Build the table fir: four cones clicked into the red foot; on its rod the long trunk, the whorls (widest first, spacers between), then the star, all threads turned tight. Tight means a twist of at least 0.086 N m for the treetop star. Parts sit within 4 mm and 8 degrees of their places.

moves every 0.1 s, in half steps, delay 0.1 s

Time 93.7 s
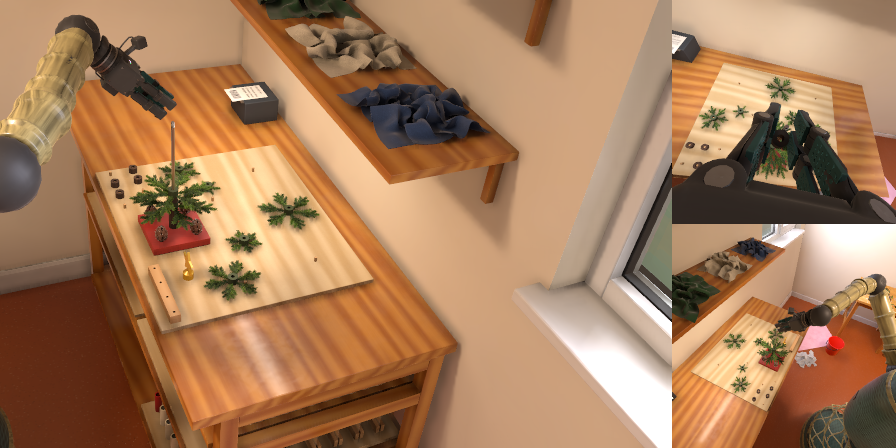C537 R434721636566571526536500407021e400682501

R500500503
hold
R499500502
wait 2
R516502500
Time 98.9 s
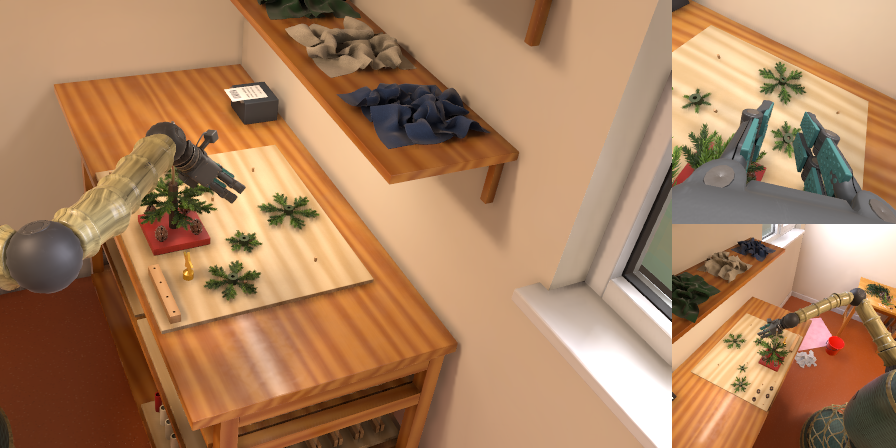C537 R475772637555572543562500422039e415715494

R586550581501484498500e529552585
R583550581501484498500e525556586
R582552583503484497500e523560592
R582554580503486497500e519566594
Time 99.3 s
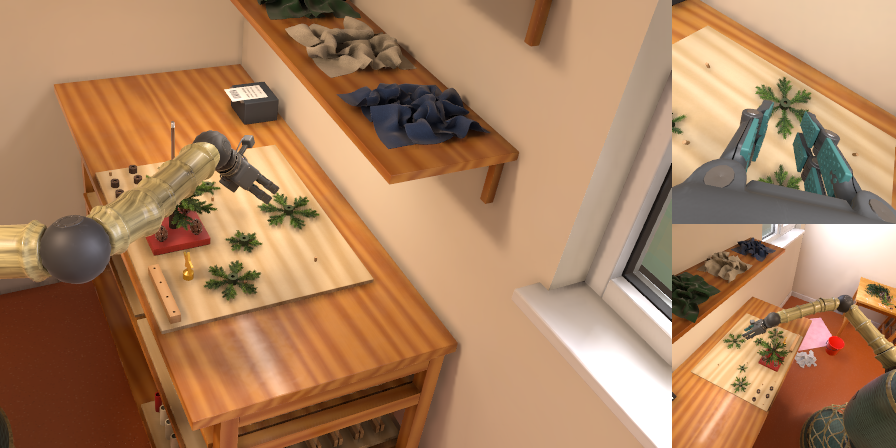C537 R494783654549572550571500430039e421726513

R576558575503486497500e514572593
R556558557503490497500e509566575
R536550537503494497500
R517528517
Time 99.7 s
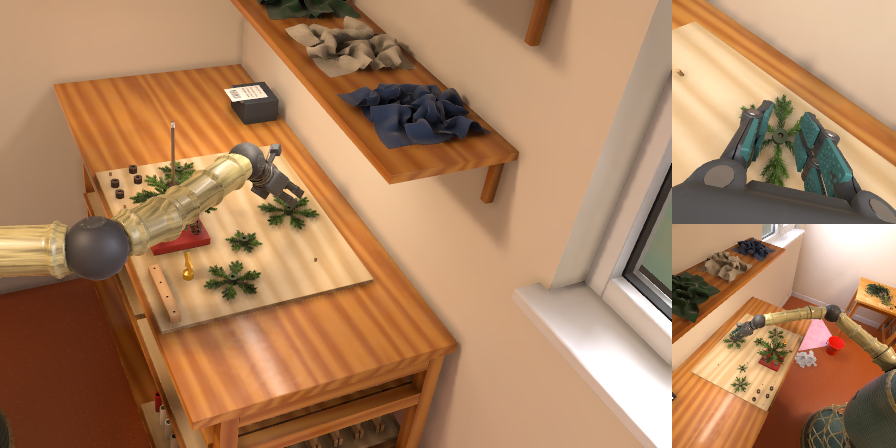C537 R509796668544571555577501437039e424741531

R503508505
hold
hold
hold
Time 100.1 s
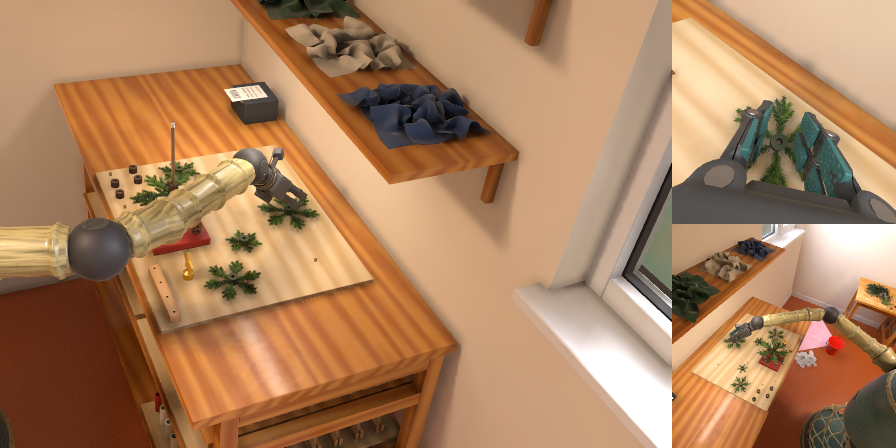C537 R510798670544570555578500437039e424744534

hold
R500502500
R500506500
R501510498497500500500
R501510498
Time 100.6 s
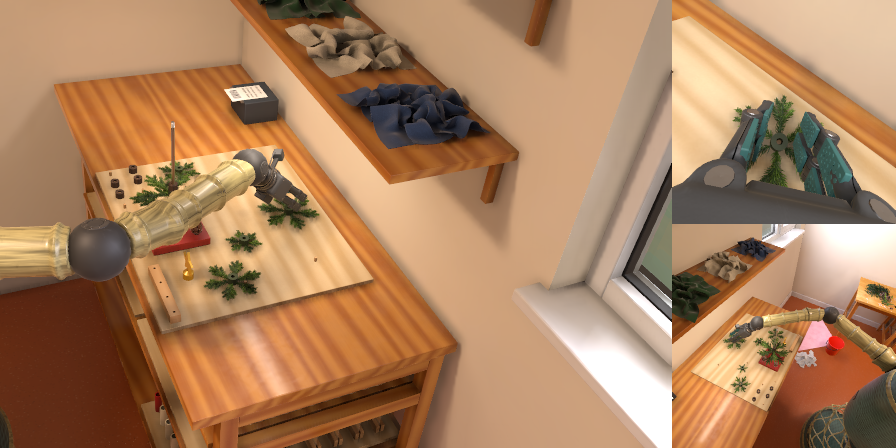C537 R510799670545571555578500437039e424744534

R500510500500500500500
R500512500
R500508500
hold
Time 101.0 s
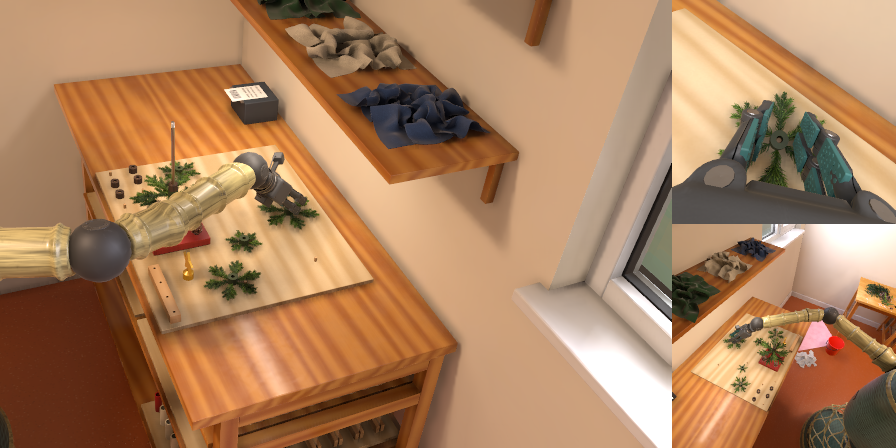C537 R510802669544571555578500437039e424745535

hold
hold
R500500500500500500461
hold
hold
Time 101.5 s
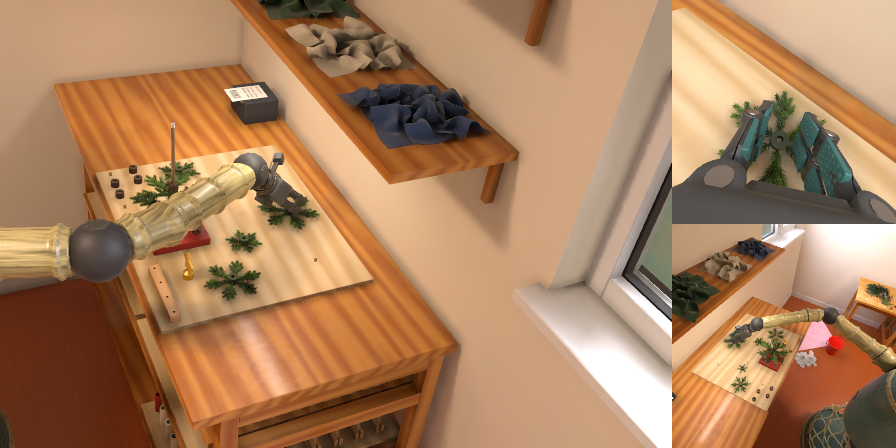C537 R510802669544571555578500437032e424745535

hold
hold
hold
R497466500e498488493
R494428498e498468490
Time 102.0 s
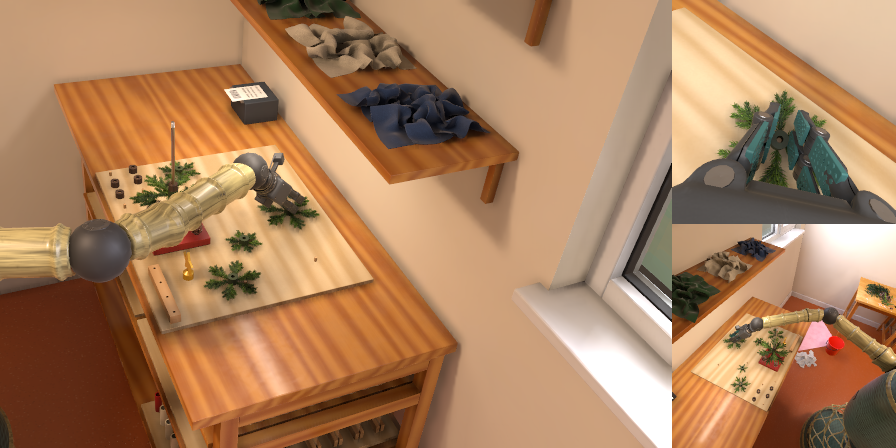C537 R510801669544571555578500437022e424745535

R481400488e496446478
R465392482e494436465
R453392475499500502500e490432454
R446396471e487432451
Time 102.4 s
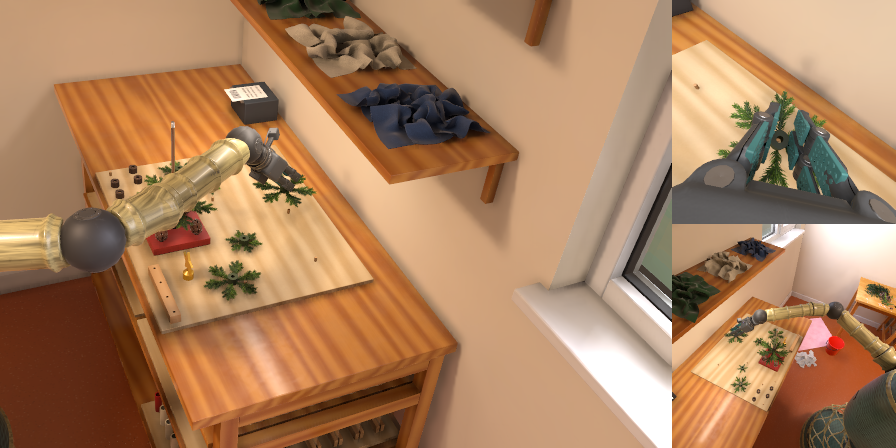C537 R505780666545571555578500437022e423735530

R443398468e484434449
R441398467e483438450
R441398467e480438453
R440398468499500502500e479440457
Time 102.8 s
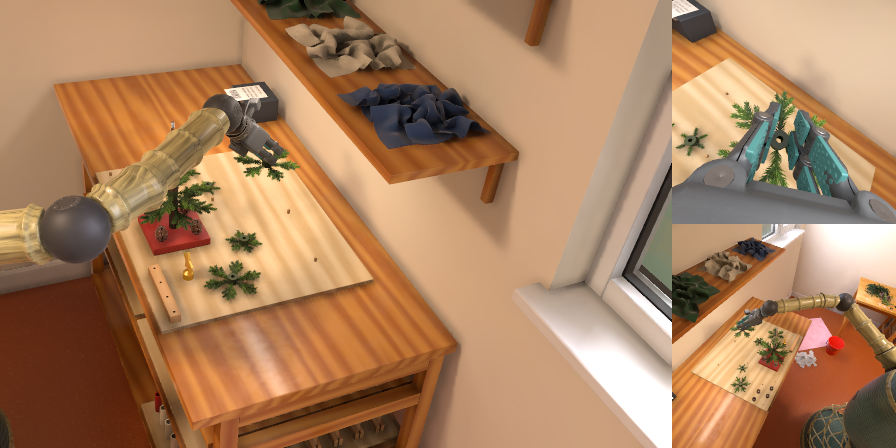C537 R492758659545571555578500437022e420720519

R441396470e478442465
R444396470497500503500e475444465
R441398470e472444465
R437400469499502502500e471446464
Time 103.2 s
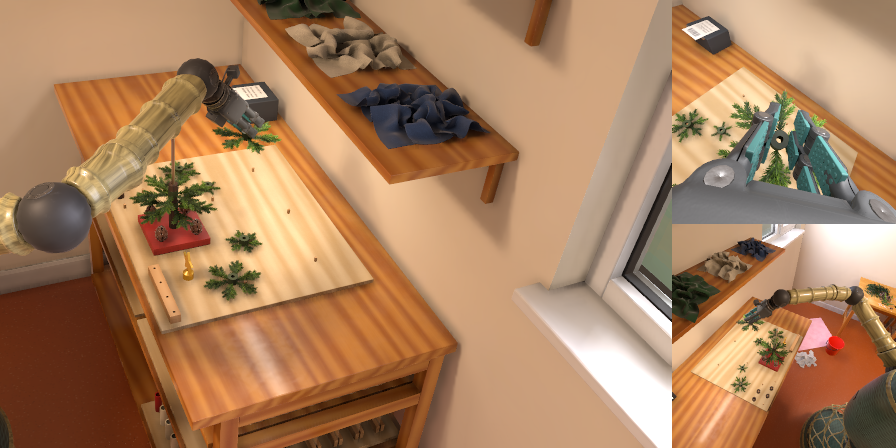C537 R480735653544572554577500437022e415707510

R424412465e469450457
R412430460e467456447
R399456457e468464440
R392476456502498501500e467472434
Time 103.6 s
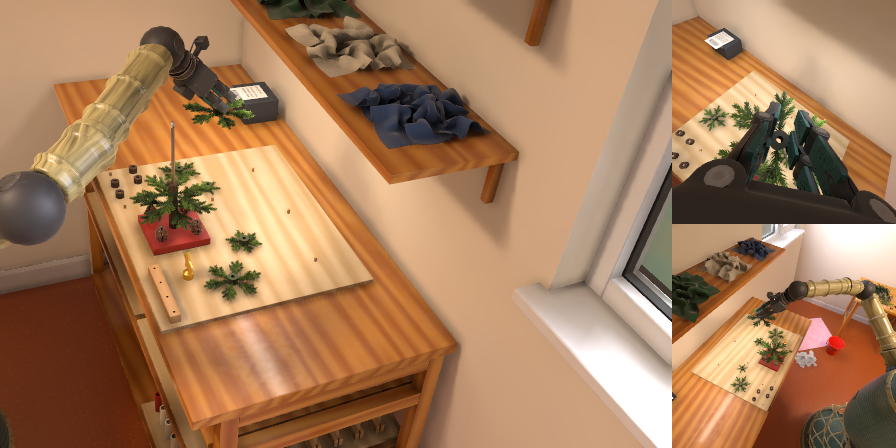C537 R462718644545571553577499436022e408696500

R391494457e469480435
R394508460e472488444
R416516469500498500500e480494456
R442516481e487496470
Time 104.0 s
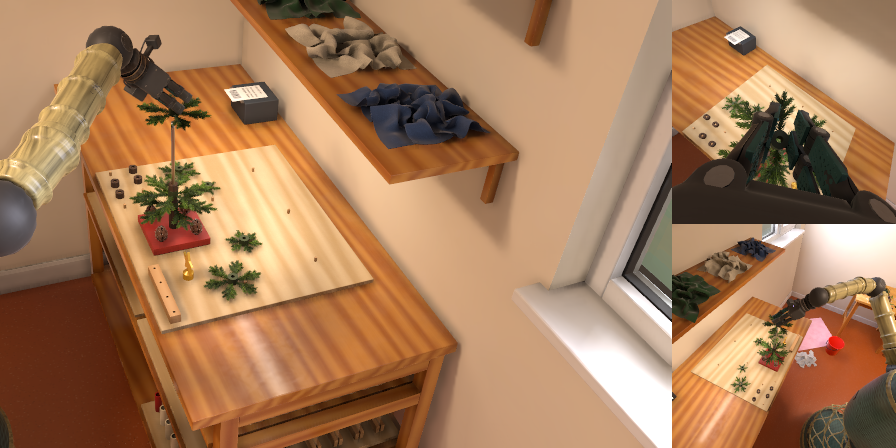C537 R439718635545570554577499436022e401691486

R471512491
hold
hold
hold
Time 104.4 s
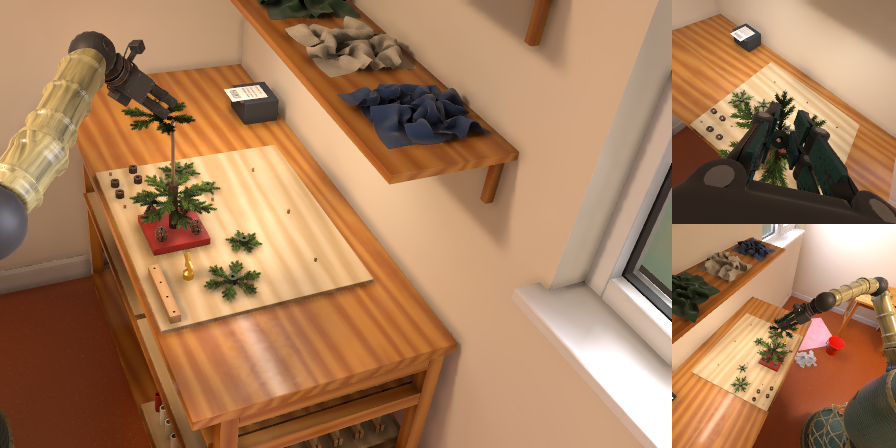C537 R434720633545571555578499437022e400691482

R515500508
R531502516
R532508518
R525510514
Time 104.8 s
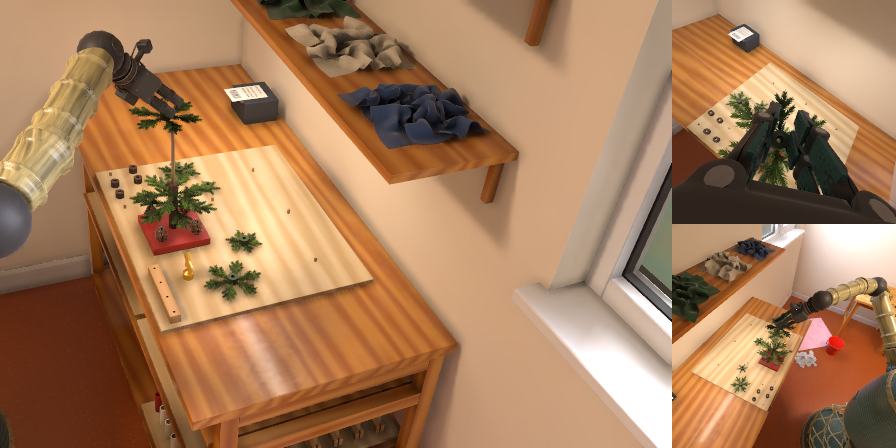C537 R438720635545571555578500437022e400691484

R513510506e510512506
R505510504
R502512501
R499512502
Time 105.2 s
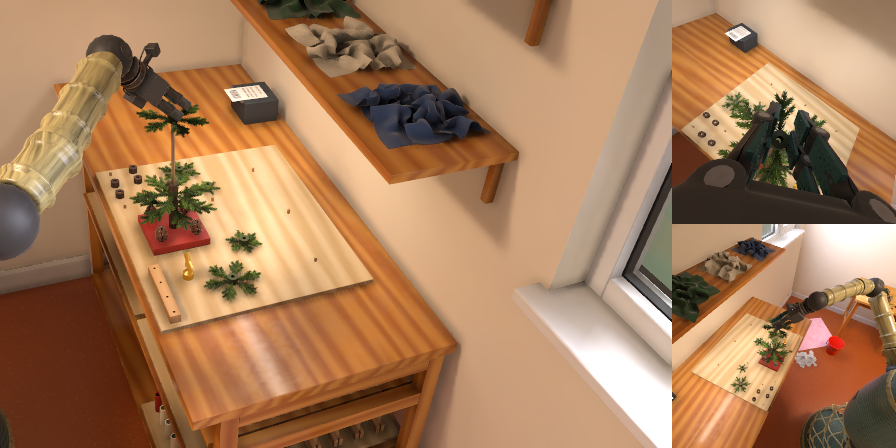C537 R441723637545571555578500437022e402693486

R497508500
R500504500
hold
hold
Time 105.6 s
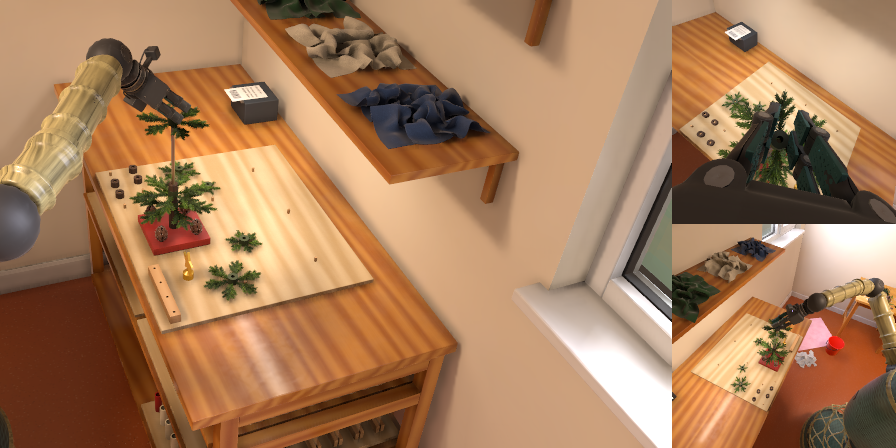C537 R441724637545571555578500437022e403693486

R497526500
R497556500e511522496
R500576500e515534495
R500582500e517536496
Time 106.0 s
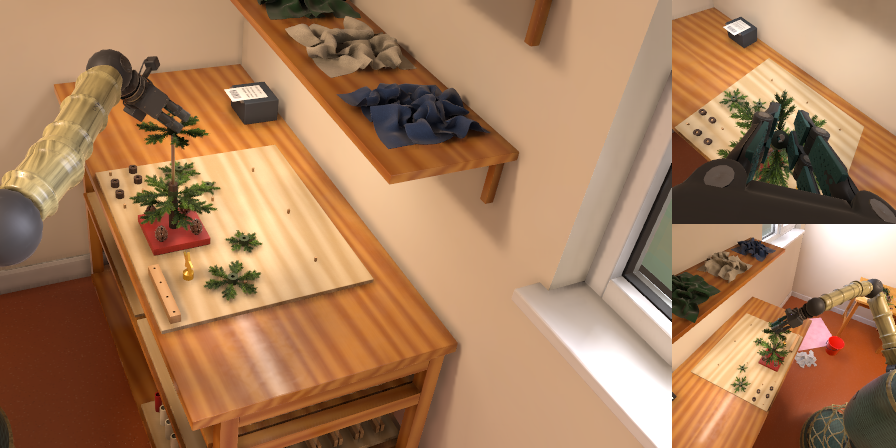C537 R441732637545571555578499437022e404695486

R500584500e515534498
R497586500e515532498
R497588500e517536502
R498582499e517536502
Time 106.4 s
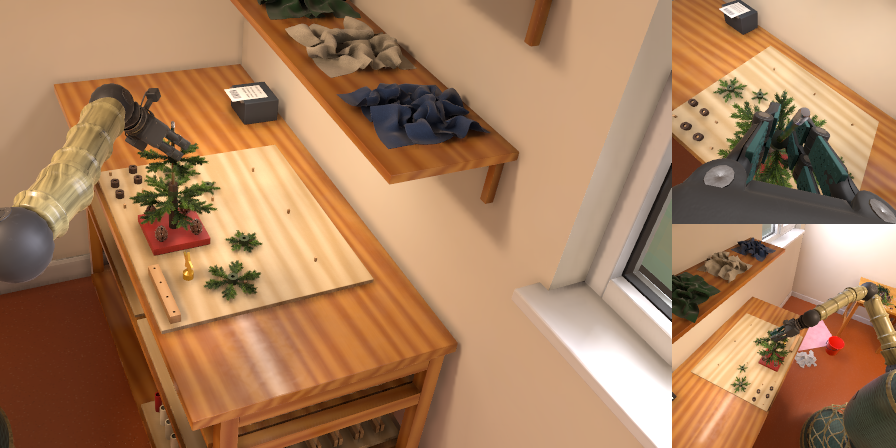C537 R441751637545571555578500437022e407703485

R497570500e514532502
R497552500e510524501
R499528502
hold
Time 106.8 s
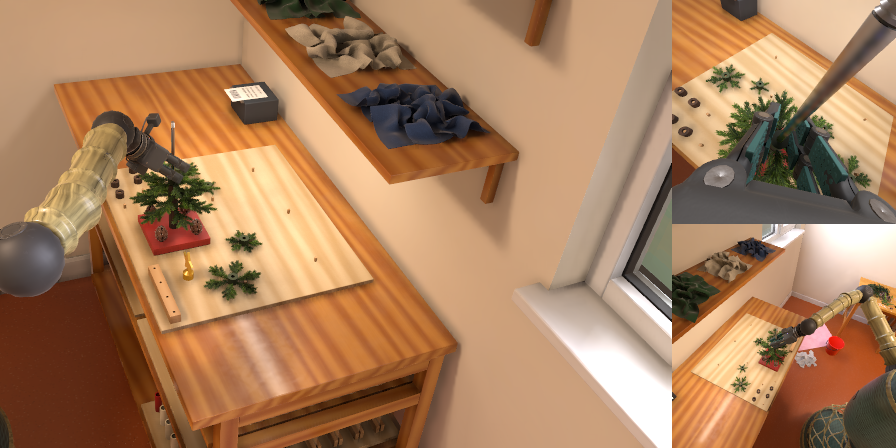C537 R441765637545570555578500437022e410710486

hold
R497500500499500502516
hold
hold
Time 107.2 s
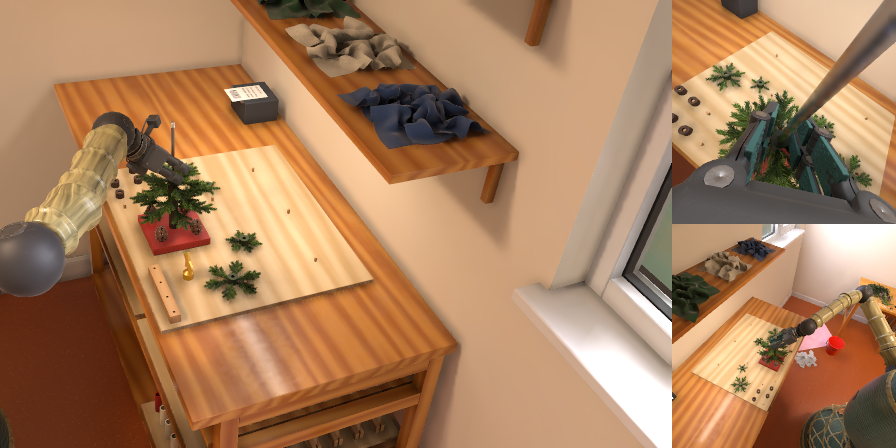C537 R441765637545571554578500437035e410710486

hold
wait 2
R486476482
R469452465
R456448462501504498500e475476459
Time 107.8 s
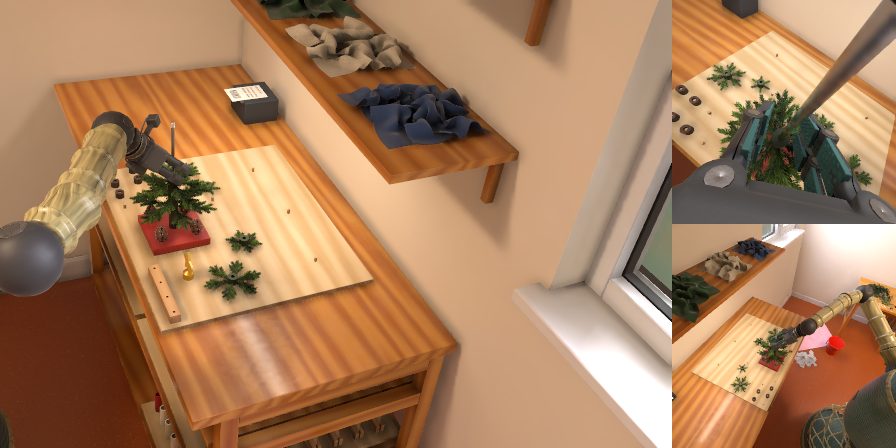C537 R440763635544571554578500437038e409709484

R449468474500508500500e483480477
R428498500499516502500e494472516
R407518524499524502500e507464559
R397530551500524500500e516464597
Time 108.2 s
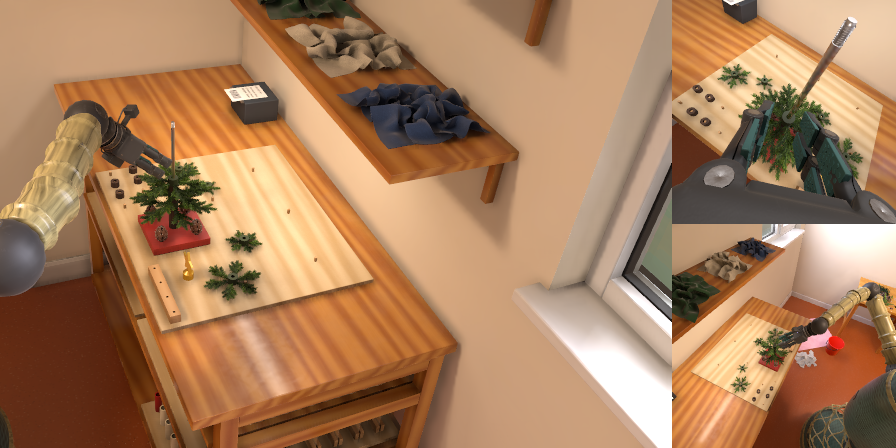C537 R428756630548571552573500432038e405703481

R405540568500520500500e522468623
R427560577499516502500e526488637
R450576581499514502500e529510640
R467588583500512500500e527528639
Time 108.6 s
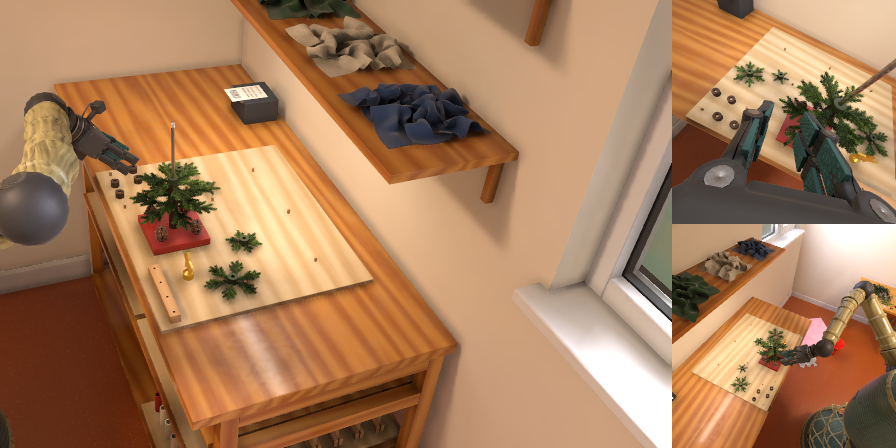C537 R409765642555571544562500421038e410697505

R478590582500510500500e523540632
R480592581500510500500e518548628
R482592575500510500500e513552618
R486578555501506498500e508548587
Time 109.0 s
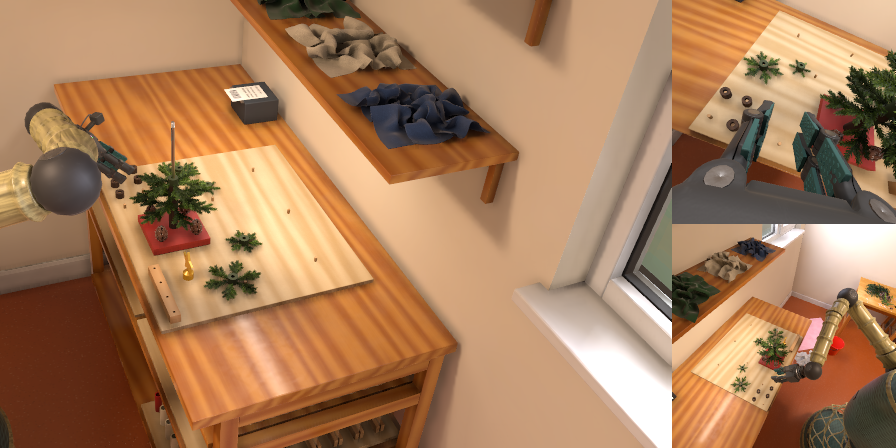C537 R403785660559571538554500416038e415705534

R492562530e506542553
R496534510500500500500e504524522
R499512502500500500500
R500500500
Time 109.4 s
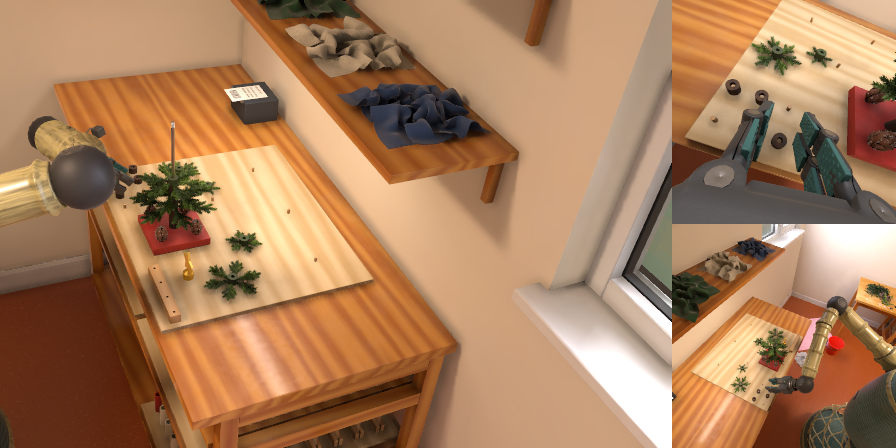C537 R401798668560571536552500414038e416713547

hold
hold
hold
R500502500
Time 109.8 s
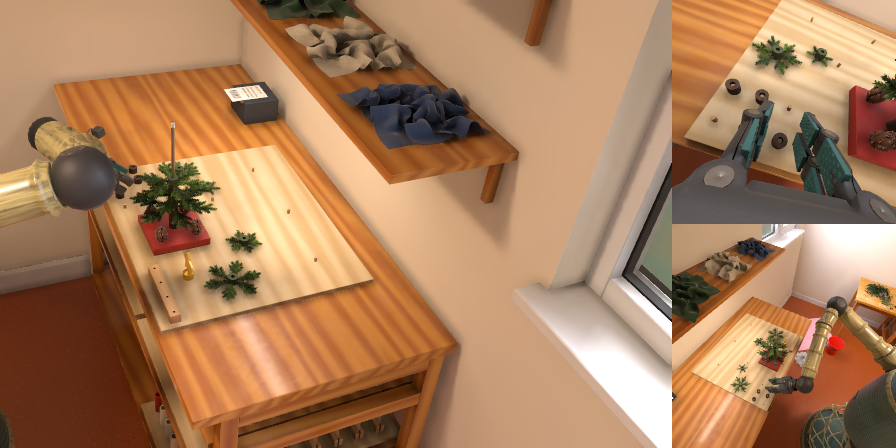C537 R401798668560571537552500414038e416713547

R501506498
R504510498
R504510498
R503510500
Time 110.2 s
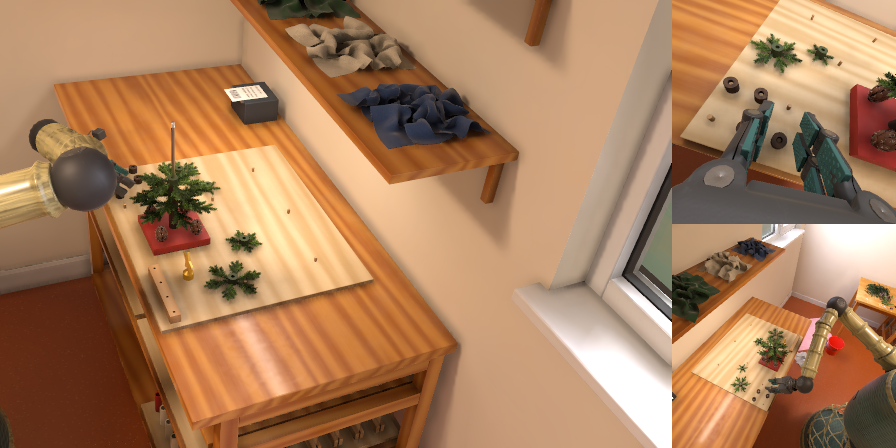C537 R402800668560571537552500414038e416714547

R500510500
R500512500
R500512500
R500508500e502512504
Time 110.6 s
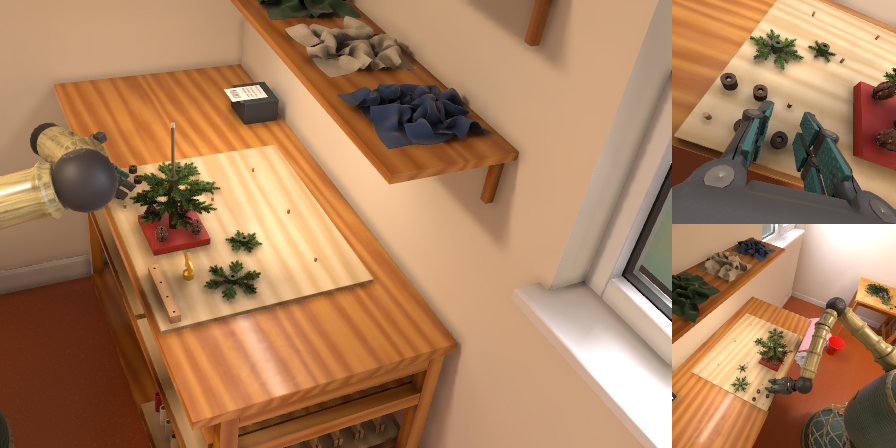C537 R402803668560571537552500414038e417715548

R498504499
hold
hold
hold
R500500500500500500462
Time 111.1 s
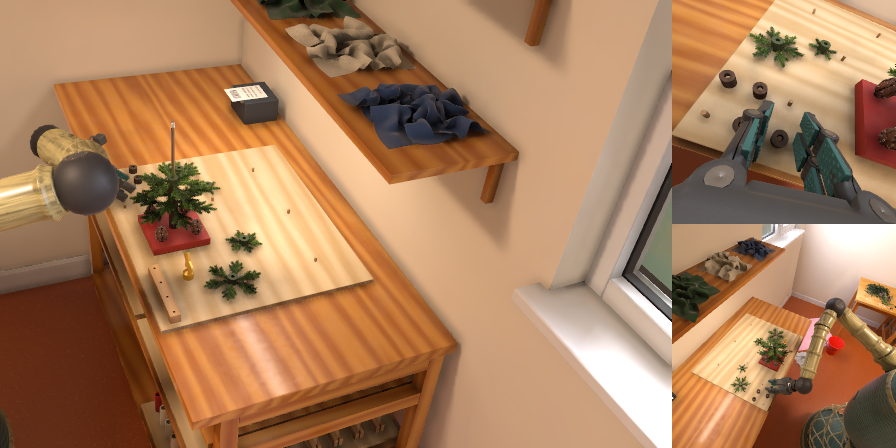C537 R402803668560571537552500414038e417717548

hold
hold
hold
hold
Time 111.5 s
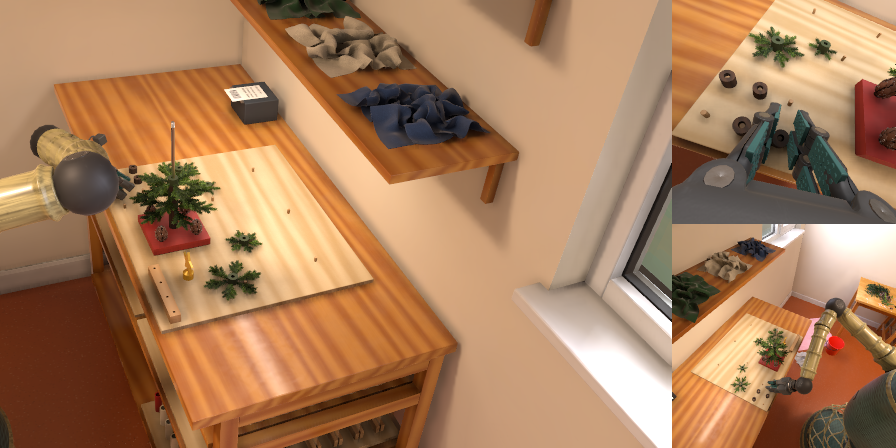C537 R402803668560571537552500414021e417717548

hold
R502464501e494478492
R505426497500502500500e489456479
R516400482e486442456
R525394469500502500500e483438437
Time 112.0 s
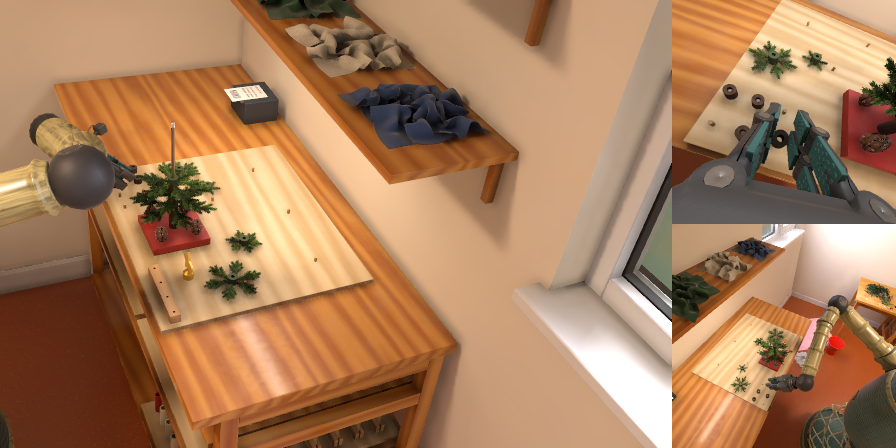C537 R403793667561571536551500414021e416712545

R536390459500504500500e483442426
R542390455e481446422
R542392455500504500500e480452423
R541390456500504500500e477454426
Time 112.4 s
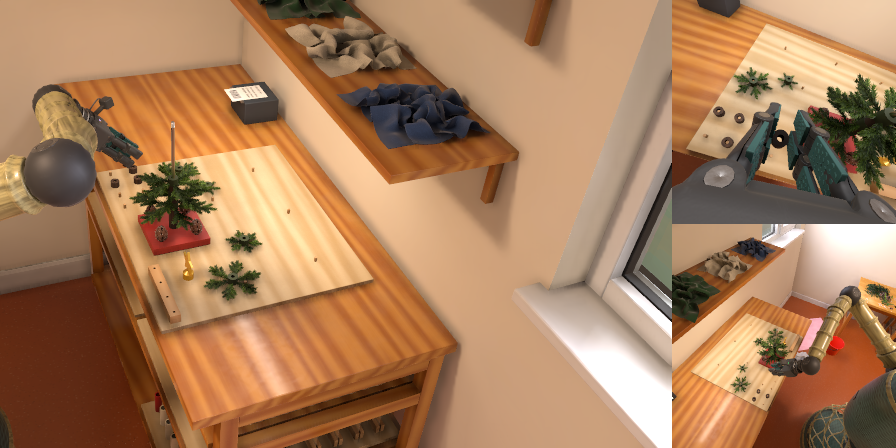C537 R411769658561571535549500413021e412699530

R538392456500504500500e474458432
R538390456500504500500e472458435
R540392455498506499500e472464438
R545394455e474472442
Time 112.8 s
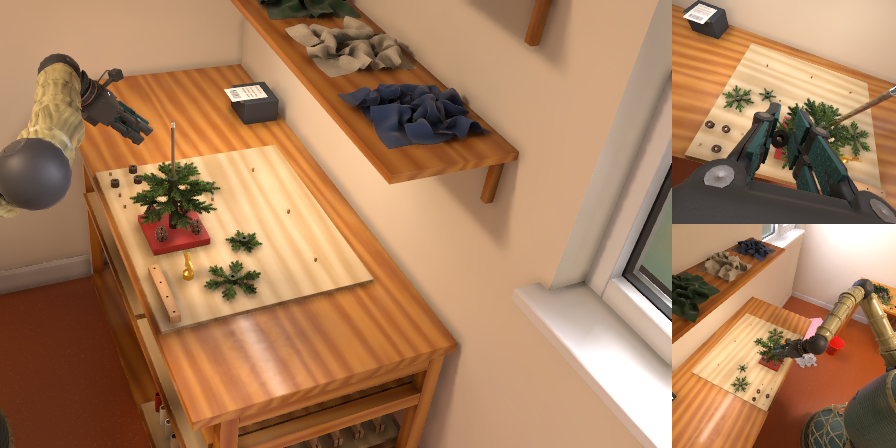C537 R419745649562571533547500412021e407690514

R552402453500504500500e476480442
R557410454e481484446
R551434463500502500500e488492460
R539458473e491498474
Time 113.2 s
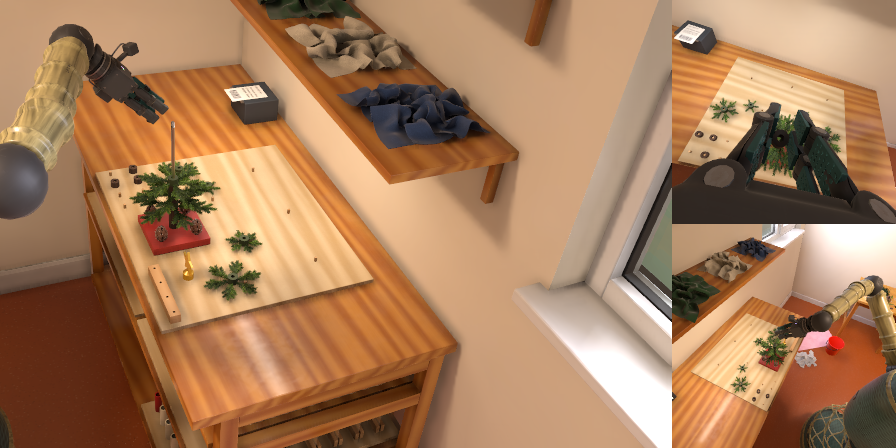C537 R430725638563571532545500411021e402685501

R522480487e495500488
R505492497e497498497
Re499498502
hold
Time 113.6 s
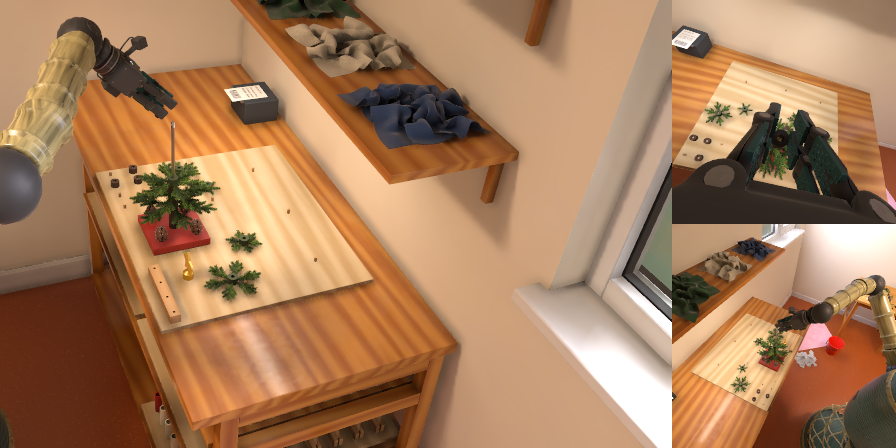C537 R434721636563571531544500410021e401685498

R503500500500502500500
R516502500
R530504502
R531508504e510514501
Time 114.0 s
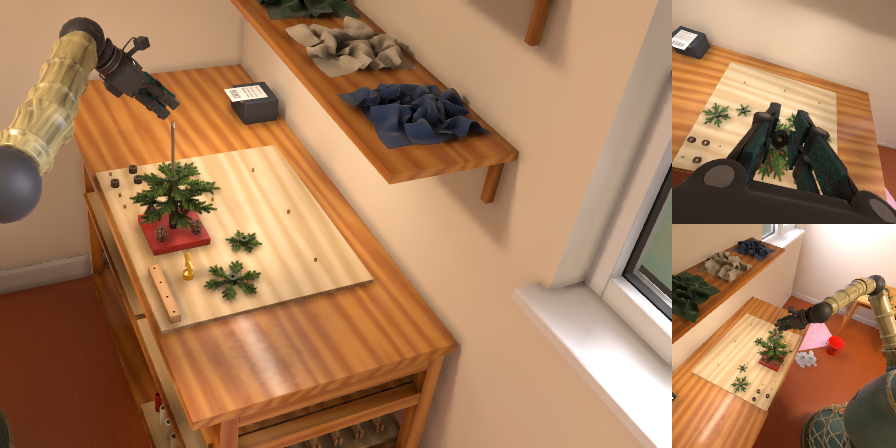C537 R436721636563571531544500410021e401685498

R526508501e510514501
R513510501e507510501
R504510501
R500512500
